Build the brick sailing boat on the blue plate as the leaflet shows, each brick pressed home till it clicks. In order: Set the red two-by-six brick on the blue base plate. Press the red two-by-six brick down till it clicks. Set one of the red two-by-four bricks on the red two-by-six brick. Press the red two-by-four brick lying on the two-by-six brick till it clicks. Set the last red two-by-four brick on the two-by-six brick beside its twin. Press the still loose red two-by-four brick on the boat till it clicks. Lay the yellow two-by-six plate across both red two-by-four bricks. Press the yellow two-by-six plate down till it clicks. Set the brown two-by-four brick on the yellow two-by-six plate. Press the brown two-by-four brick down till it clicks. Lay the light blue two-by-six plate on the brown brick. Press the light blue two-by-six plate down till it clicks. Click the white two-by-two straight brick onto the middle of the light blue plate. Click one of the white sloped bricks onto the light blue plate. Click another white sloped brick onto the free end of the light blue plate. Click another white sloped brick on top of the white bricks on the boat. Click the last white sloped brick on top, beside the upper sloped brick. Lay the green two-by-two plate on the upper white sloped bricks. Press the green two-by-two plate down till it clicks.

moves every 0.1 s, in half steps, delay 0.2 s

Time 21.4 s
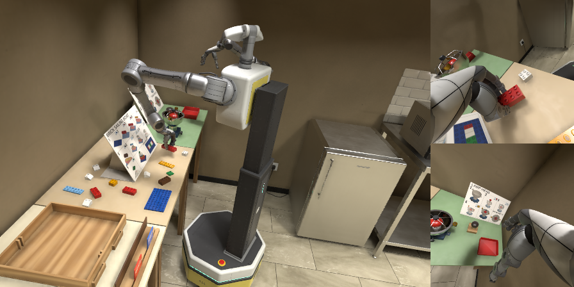C528 R504618754500600500413500549104t509490633i525612635m507613635r489613631e601615744 L453721627500600500459500409025t515470634i525429635m507429635r489453560e414600562

L504494417500460500500t503466486e528568321
L503496414502460501500t503466486
L500496415502460501500t503466486
L501498413500460500500t503466486
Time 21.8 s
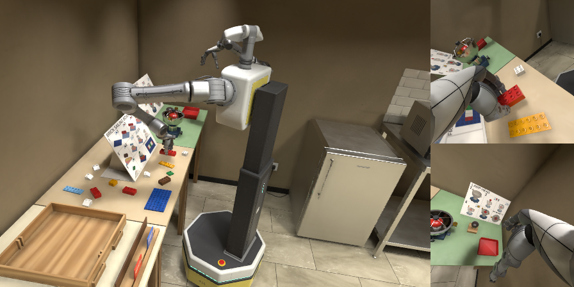C528 R504618754500600500413500549104t509490633i525612635m507613635r489613631e601615744 L453720610501600500486500401025t515470634i525429635m507429635r489453560e419614524

L503496414500460500500t503466486
L502496416502460501500t503466486
L504496417502460501500t503466486e577514393
L505498415500460500500t503466486e586514398
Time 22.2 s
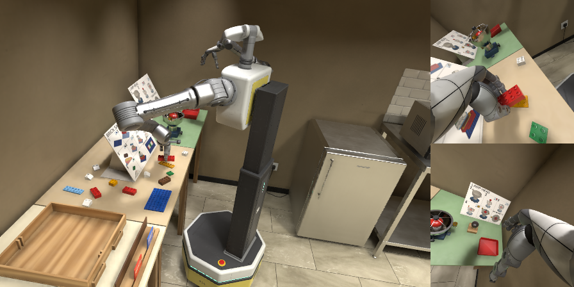C528 R504618753500600500413500549104t509490633i525612635m507613635r489613631e601615744 L454719593501600500515500401025t515470634i525429635m507429635r489453560e432619498

L503498414500462500500t503466486e588506406
L503498419502462501500t503466486e584498419
L504498421502462501500t503466486e590500424
L505498424499462502500t503465486e602506424
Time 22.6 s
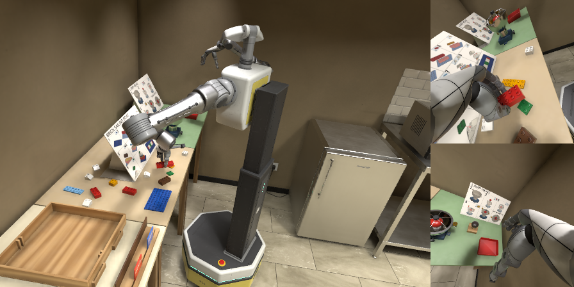C528 R504618753500600500413500549104t509490633i525612635m507613635r489613631e601615744 L454718575501600501542500409025t515470634i525429635m507429635r489453560e450620478

L504498421499462502500t503466486e615510428
L504498421500462500500t503465486e623512435
L503500419500462500500t503465486e627508439
L504500417499460502500t503465486e629508449
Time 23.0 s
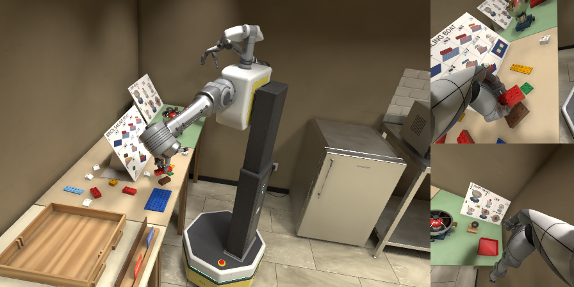C528 R504618753500600500413500549104t509490633i525612635m507613635r489613631e601615744 L454717559501600501565500424025t515470634i525429635m507429635r489453560e472620464

L502500416501460503500t503465486e628504460
L503502419501460503500t503465486e624508471
L504504421500458500500t503465486e620512480
L503506423500458500500t503465486e614516488
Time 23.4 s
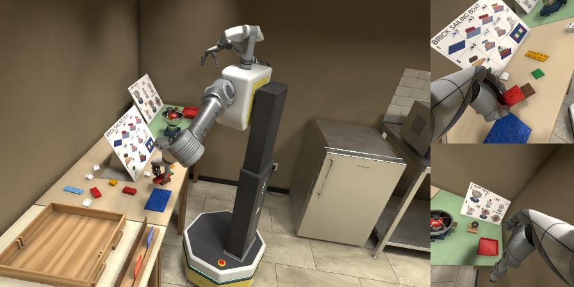C528 R504618753500600500413500549104t509490633i525612635m507613635r489613631e601615744 L455717542501600502583500445025t515470634i525429635m507429635r489453560e497620455

L503508432499460502500t503465486e605524497
L502514443499462502500t503465486e598536505
L503524459499468502500t503465486e588552516
L503532472500474500500t502465486e579562522
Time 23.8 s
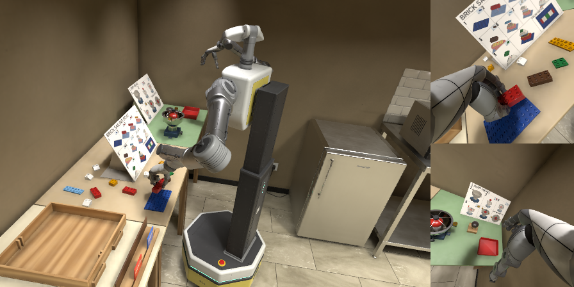C528 R504618753500600500413500549104t509490633i525612635m507613635r489613631e600615744 L455718527500600502596500471025t515470634i525429635m507429635r489453560e518623454

L504538484500482500500t502465486e565564526
L502536492500490500500t502465486e548554524
L501520498t502465486e526530515
Lt502465486e509510505
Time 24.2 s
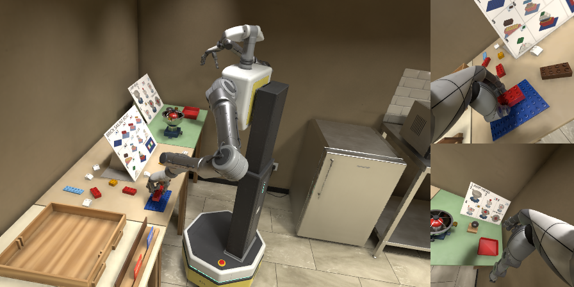C528 R504618753500600500413500549104t509490633i525612635m507613635r489613631e600615744 L455724522500600502599500486025t515470634i525429635m507429635r489453560e529632457

Lt502465486
Lt502465486
Lt502465486i498518495
Lt502465486
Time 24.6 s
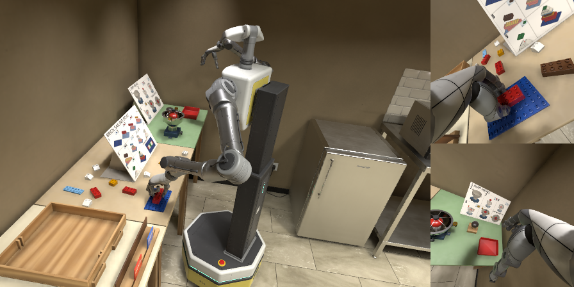C528 R504618753500600500413500549104t509490633i525612635m507613635r489613631e600615744 L455726522500600501599500487025t515470634i525429635m507429635r489453560e532636459

Lt502465486
L500500500t502466486
Lt502466486m499518492
Lt502467487i498517494
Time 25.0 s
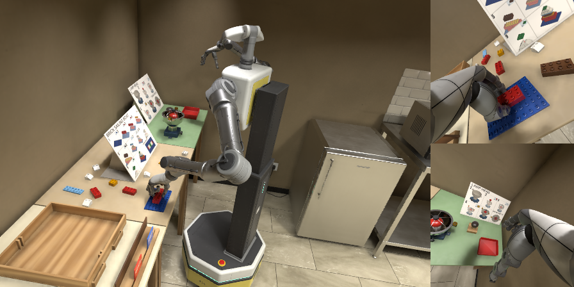C528 R504618753500600500413500549104t509490633i525612635m507613635r489613631e600615744 L455726522500600501599500487025t515470634i526429635m507429635r489453560e532636459

Lt502467487
Lt502467487
L503502499502498501500t502467487
L504506497504496500500t502467487e514510507
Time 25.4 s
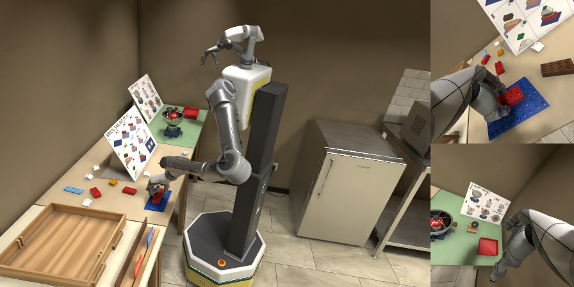C528 R504618753500600500413500549104t509490633i525612635m507613635r489613631e600615744 L455726522500600501599500487025t515470634i526429635m507429635r489453560e532636459

L504508497t502467486e520514510
L502506496t502467486e516516513
L501506498t502466486e515514510
L500506500t502465486e515516510
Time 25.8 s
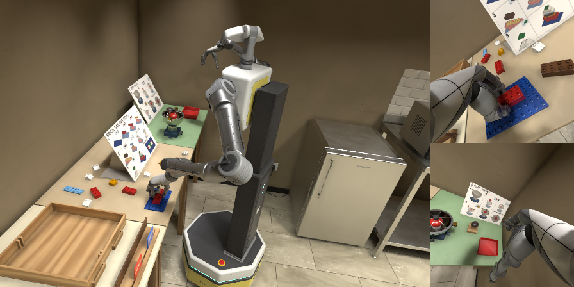C528 R504618753500600500413500549104t509490633i525612635m507613635r489613631e600615744 L456728522500600503599500489025t515470634i526429635m507429635r489453560e535637460

L500504500t502465486i497517494
Lt502465486
Lt502465486
Lt502465486
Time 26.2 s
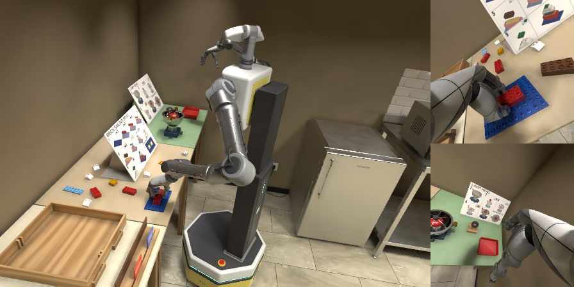C528 R504618753500600500413500549104t509490633i525612635m507613635r489613631e600615744 L455729522500600503599500489025t515470633i525429635m507429635r489453560e537640462

Lt502465486
L501498498t502465486
L501494498t502465486e511504505
Lt502465486e514508507
L503498499500502500500t502465486e512508506
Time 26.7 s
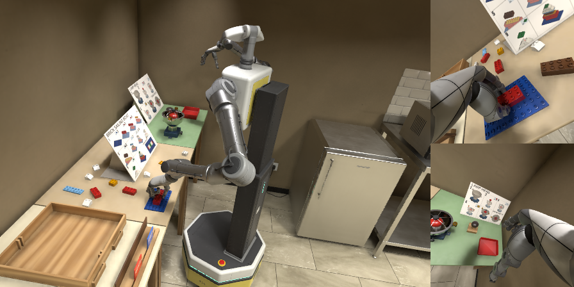C528 R504618753500600500413500549104t509490633i525612635m507613635r489613631e600615744 L455728522500600503599500489025t515470633i525429635m507429635r489453560e538640462

L501502498t502465486e506506505
L500504500t502465486
Lt502465486
Lt502465486
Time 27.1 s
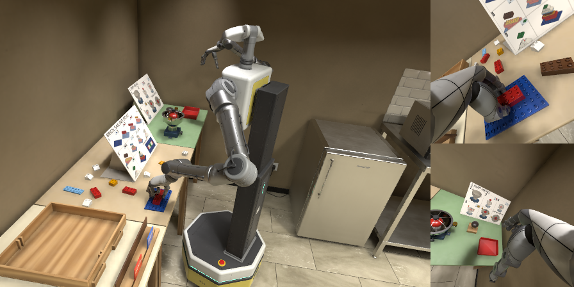C528 R504618753500600500413500549104t509490633i525612635m507613635r489613631e600615744 L455729522500600503599500488025t515470633i525429635m507429635r489453560e540642464

Lt502465486
L501500498t502465486
Lt501469489i499516495m499516494
Lt500485496i499507498m500507497
L501498498t500501500i499500500m500501500
Li499499500m500499500
Li500499500
Lt500499500i500499500m500499500
L501496498t500501500i500498500m500498500
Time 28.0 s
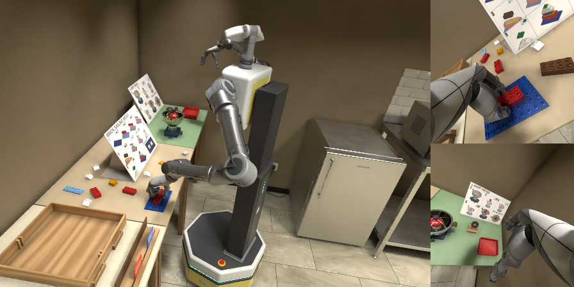C528 R504618753500600500413500549104t509490633i525612635m507613635r489613631e600615744 L455729522500600503599500488030t515473634i525427635m507427635r489453560e540642464

L502484501499498502500t499505500i500495500m500494500r500501502
L502468501495498502500t499507500i500493500m500493500r500502505
L503472499t499504500i501495500m500495500r500503507
L503486499r500502507
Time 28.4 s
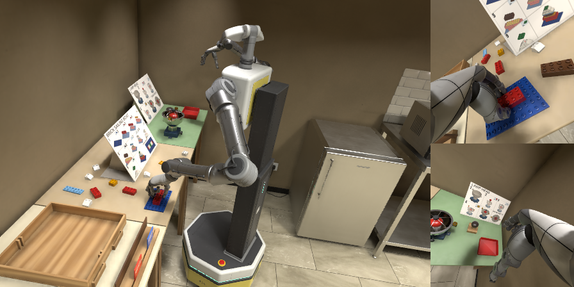C528 R504618753500600500413500549104t509490633i525612635m507613635r489613631e600615744 L455725522499600502599501489039t514477634i525423635m507422635r489454562e541641464

Lr500501505
Lr500500504
Lt500499500i500501500m500501500
L499500497498502499500t501496500i500504500m500504500
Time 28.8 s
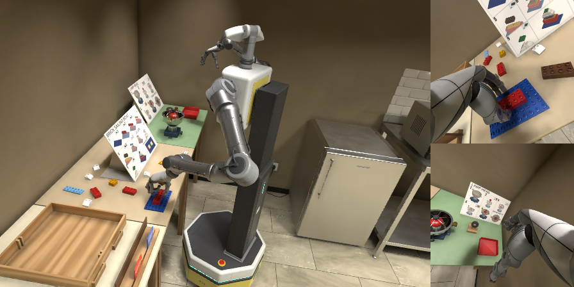C528 R504618753500600500413500549104t509490633i525612635m507613635r489613631e600615744 L456724522499600501599501489042t514479634i526420635m507420635r489456570e541641463

Lt501492500i500508500m500508500
L498500499498502499500t502490500i500510500m500510500
Lt502490500i500511500m500511500
L501500498t502491501i500511500m500511500
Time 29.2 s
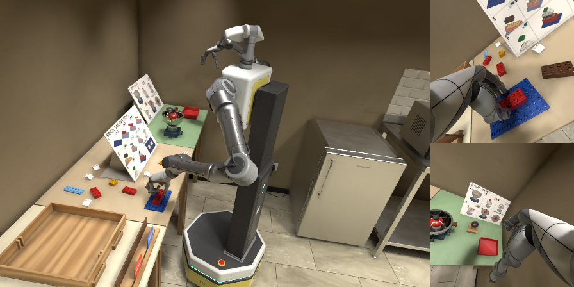C528 R504618753500600500413500549104t509490633i525612635m507613635r489613631e600615744 L455724522500600500599500488028t515472634i526428635m507427636r489456571e540640463

Lt501492501i500505500m500506500
Lt500498500i500504500m500504500
Lt501497500m500500499
Lt500499500i500501500m500501500
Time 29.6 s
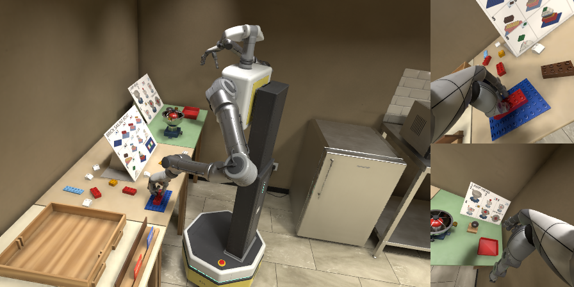C528 R504618753500600500413500549104t509490633i525612635m507613635r489613631e600615744 L455724522500600499599500488010t516463635i526437636m507437636r489456571e540640463

Lt500499500i500501500m500501500
Lt500498500
hold
L501504498
L501510498t500498499m500501499
L501518498
L501526498t501497499m500502499
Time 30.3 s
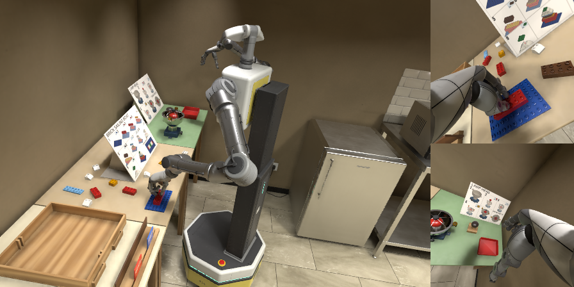C528 R504618753500600500413500549104t509490633i525612635m507613635r489613631e600615744 L455724522500600499599500488008t516462635i526438636m507437636r489456571e540641463

L504534497t501496499
L502544496t501495499m500502501
L502542496t501494499i500499500
hold
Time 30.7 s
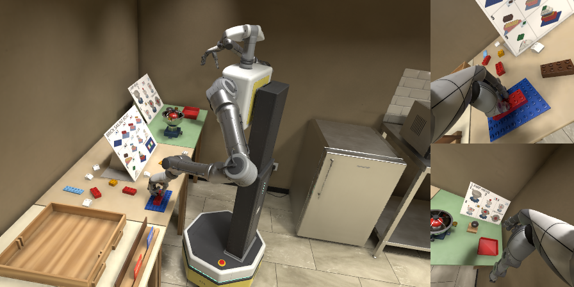C528 R504618754500600500413500549104t509490633i525612635m507613635r489613631e600615744 L455726522499600499599501488009t516463635i526439635m507437635r489456571e539642463

Lt501493499i500498500
hold
L504530497t501492498
L504512497
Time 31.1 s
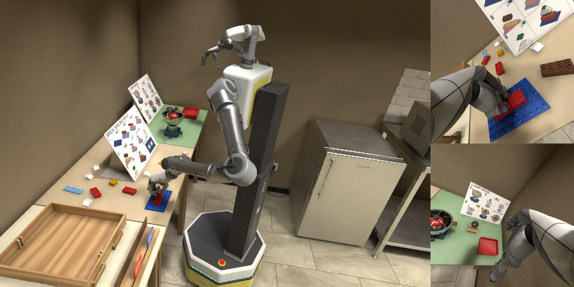C528 R505618754500600500413500549104t509490633i525612635m507613635r489613631e600615744 L455726522500600499599500487009t516463635i526439635m507438634r489456571e538641463

L502502496t502492498m500503502
L502498496t502491498i500499501
L502492496
L504484497i500501500
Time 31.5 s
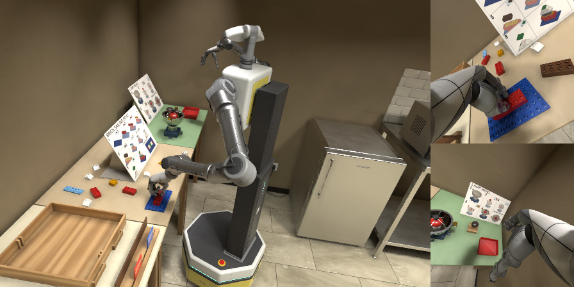C528 R504618753500600500413500549104t509490633i525612635m507613635r489613631e600615744 L455725522500600499599500488009t516463635i526438635m507438636r489456571e539641463

L501472498t501496499m499502499
L500462500t499504501m500499499e502482492
L502468501t499506502
hold
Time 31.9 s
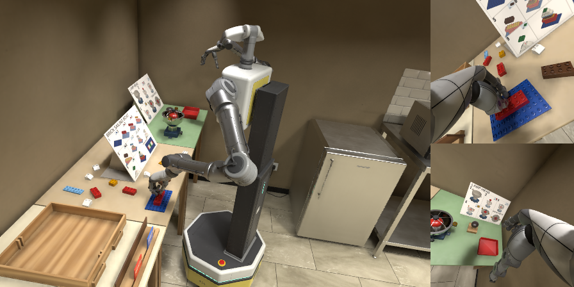C528 R504618753500600500413500549104t509490633i525612635m507613635r489613631e600615744 L455722522500600499599500488000t518454633i526438636m507440637r489456571e539639462

L501496498
Lt500501500
hold
hold
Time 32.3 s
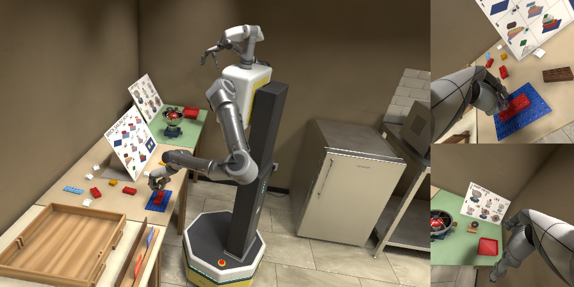C528 R504618753500600500413500549104t509490633i525612635m507613635r489613631e600615744 L456718522500600499599500488005t517460635i526438635m507439636r489456571e540637461

L507482495500502500500t500502500i500499500m500498500
L508464493500504500500t499505500i500495500m500495500
L498464495500514500500t499508500i500492500m500491500
L482480500500524500500t498510500i500490500m500489500
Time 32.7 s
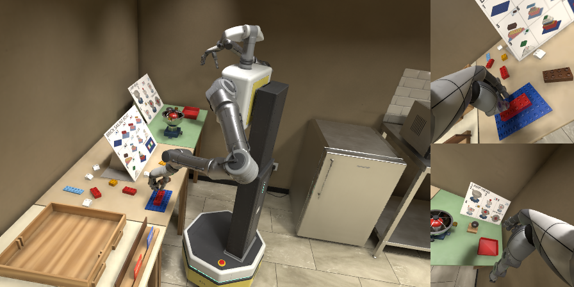C528 R504618753500600500413500549104t509490633i525612635m507613635r489613631e600615744 L456714521500600499599500486009t516462635i526437635m507437636r489456571e539633460

L463500506503532499500t498511500i500489500m500489500
L452516511503536499500t498511500i500489500m500489500
L446524513500538500500t498511500i500489500m500489500
L449526512500540500500t498511500i500489500m500489500
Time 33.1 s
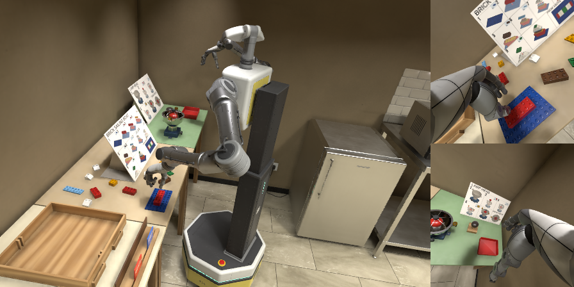C528 R504618753500600500413500549104t509490633i525612635m507613635r489613631e600615744 L451712522500600500595500469031t515473635i526426635m507425636r489456571e529625455

L453522512502540501500t498511500i500489500m500489500
L455518513502540501500t498510499i500490500m500490500
L460512513503538499500
L463508511501538498500
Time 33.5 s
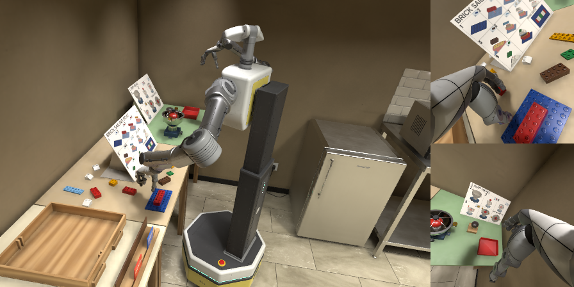C528 R503618753500600500413500549104t509490633i525612635m507613635r489613631e600615744 L441718525500600500583500444059t512486635i526412635m507411636r489456571e503616453

L470504505500530500500
L479500503500524500500
L487500503503520499500
L488498501502518501500
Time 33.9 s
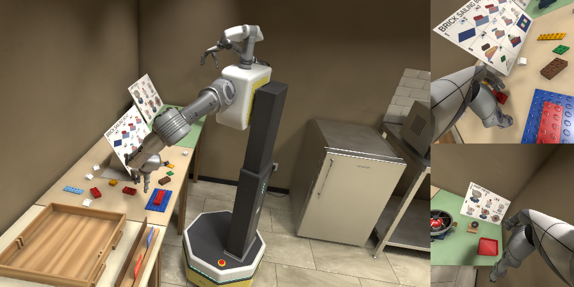C528 R503618753500600500413500549104t509490633i525612635m507613635r489613631e601615744 L433720527500600499567499426068t512491634i526407635m507407636r489456571e476603460

L487500503500518500500
L489500504500518500500
L489498504500518500500
L492498503499518497500
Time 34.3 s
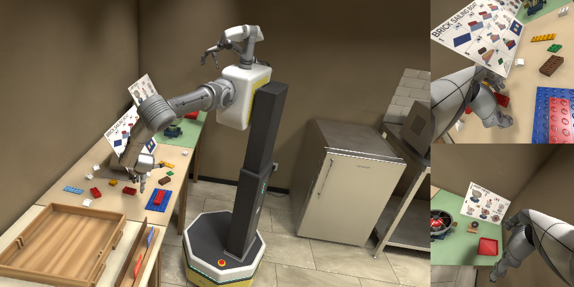C528 R504618753500600500413500549104t509490633i525612635m507613635r489613631e601615744 L430720528499600500556500417068t512491634i526407635m507407636r489456571e462595468

L488498505498520499500
L483498507498526499500
L478500507498532499500
L474498507500536500500
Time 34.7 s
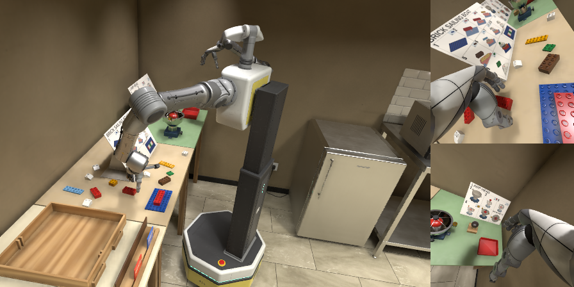C528 R504618753500600500413500549104t509490633i525612635m507613635r489613631e601615744 L426719529500600500542500409068t512491634i526407635m507407636r489456571e451591476

L476498508500540500500
L476498508498540499500
L474496507498540499500
L474498507498538499500
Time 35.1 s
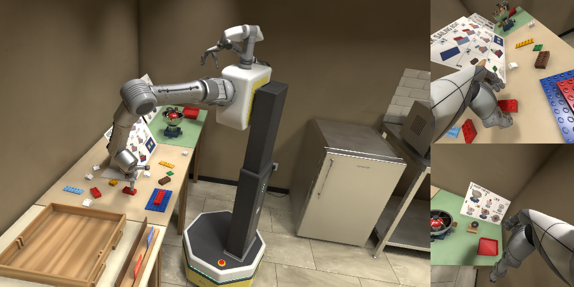C528 R504618753500600500413500549104t509490633i525612635m507613635r489613631e601615744 L422719530500600501519501402068t512491634i526407635m507407636r489456571e444589483

L477498506498538499500
L482498504498534499500
L487498504500530500500
L492498503500524500500
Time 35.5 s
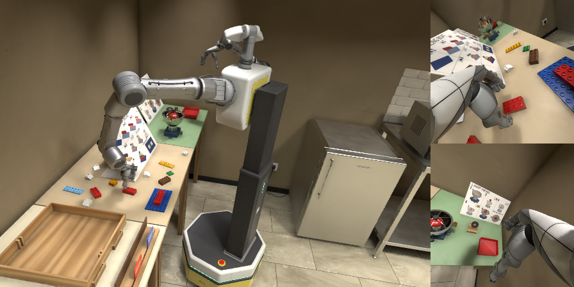C528 R503618753500600500413500549104t509490633i525612635m507613635r489613631e601615744 L416719531500600500491500400068t512491634i526407635m507407636r489456571e433586496

L496500503500518500500
L499500502
hold
L501498498
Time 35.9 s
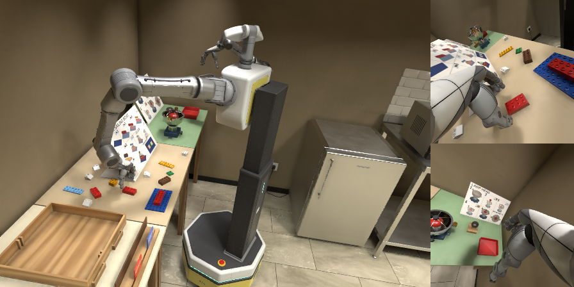C528 R504618753500600500413500549104t509490633i525612635m507613635r489613631e601615744 L414719532500600500476500403068t512491634i526407635m507407636r489456571e427586504

hold
L505502498499502502500t501496500i500502500m500502500
L515518497t501493500i500505500m500506500
L522534496t502490501i500509500m500509500
L517544497t502489501i500511500m500511500
L508546497t502490500i500511500m500511499
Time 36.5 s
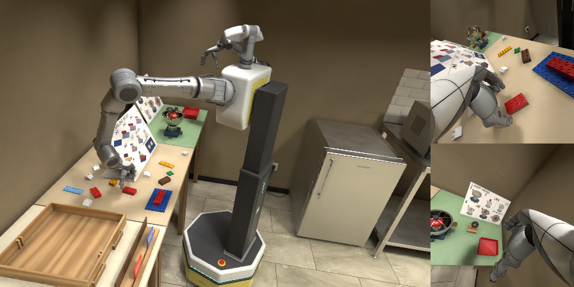C528 R504618753500600500413500549104t509490633i525612635m507613635r489613631e601615744 L415720532500600500475500403063t512488634i526409635m507409636r489456571e427587504

L503538499t502490500i500511500m500511500
L502526501t502490500i500511500m500511500
L502514501t502491500m500511500
Lt500501500i500506500m500505500
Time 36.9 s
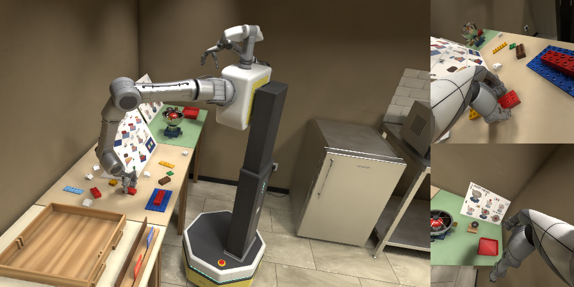C528 R503618753500600500413500549104t509490633i525612635m507613635r489613631e601615744 L417729531500600500475500403037t514476634i526422636m507422635r489456571e426596505

Lt501491497i499504498m500503498r500500499
Lt502476492i498510496m499509495r500500497
Lt504462486i498515495m499515493
Lt504463485i498518495m499517493r500500497
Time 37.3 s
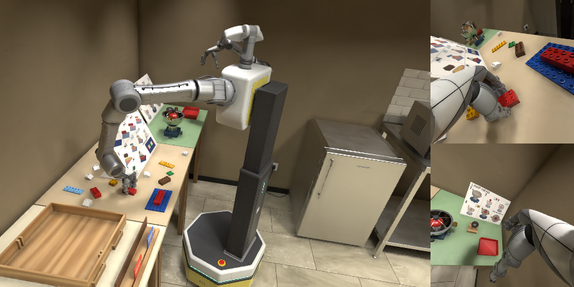C528 R504618753500600500413500549104t509490633i525612635m507613635r489613631e601615744 L417731532500600500475500403028t515474635i526429636m507429636r489456571e426598505

Lt504464485i498518494r500500497
Lt504464485m499518492r500500497
Lt504464485i497519493r500500497
Lt504465485r500499497
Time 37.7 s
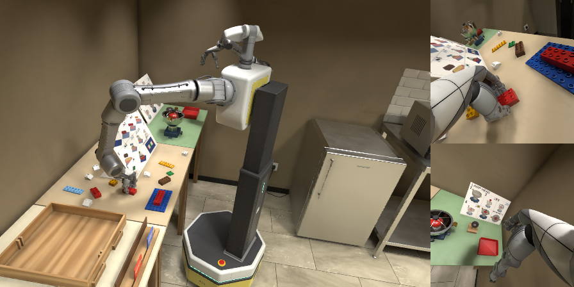C528 R504618753500600500413500549104t509490633i525612635m507613635r489613631e601615744 L417731532500600500475500403025t515470634i526428635m507428635r489456567e426598505

L502494496t504464485r500499497
L505478494500498500500t504464486r500499497
L508458493500494500500t504464486e505460494
L514444498500486500500t504464485r500499498e512448486
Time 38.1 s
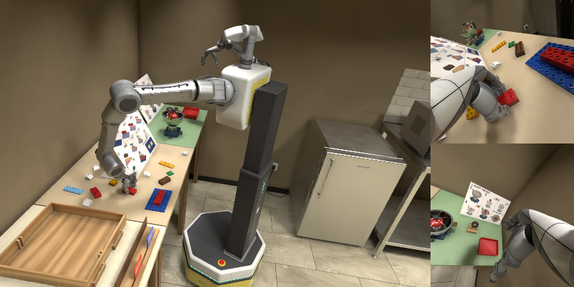C528 R504618753500600500413500549104t509490633i525612635m507613635r489613631e601615744 L417731532500600500475500403025t515470634i526428635m507428635r489455563e426597505

L522440505500478500500t503465486i498519494m499518493e523442472
L531450518500470500500t503465486i498518494m499517493r500499499
L538458531501464498500t503465486
L544466538501462498500t503465486
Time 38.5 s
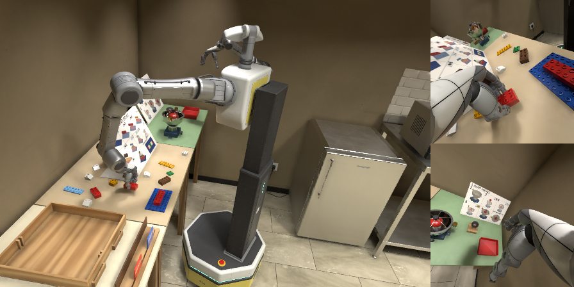C528 R504618753500600500413500549104t509490633i525612635m507613635r489613631e601615744 L421720532499600499487499401025t515470634i526429635m507428635r489454561e431585498

L545472543501462498500t503466486
L547474549502462501500t503466486
L546476546502464501500t503466486
L535482533502474501500t503466486
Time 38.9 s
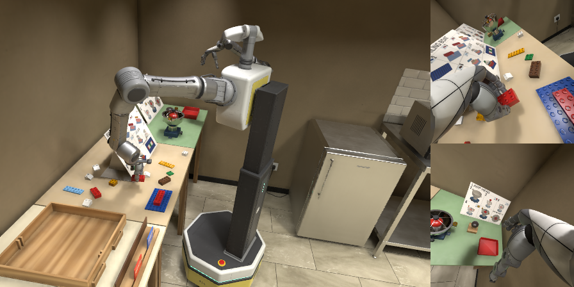C528 R504618753500600500413500549104t509490633i525612635m507613635r489613631e601615744 L429713540500600499514499401025t515470634i526429635m506428635r489454560e439582489

L523488521503484499500t503466486
L516492517503488499500t503466486
L514492516503488499500t503466486
L517494515502488501500t503466487
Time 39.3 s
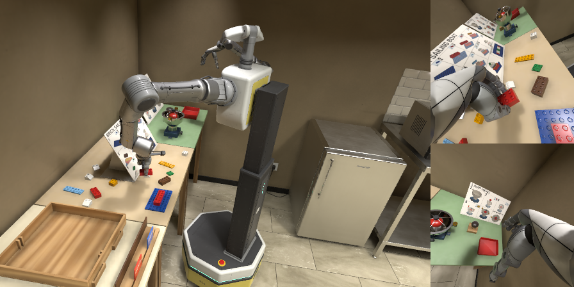C528 R504618753500600500413500549104t509490633i525612635m507613635r489613631e601615744 L436710547501600499531499405025t515470634i526429635m506428635r489454560e447586480

L520492514502488501500t503466487
L523490516500484500500t503466487
L527486523500478500500t503466487
L528486528501474503500t503467487
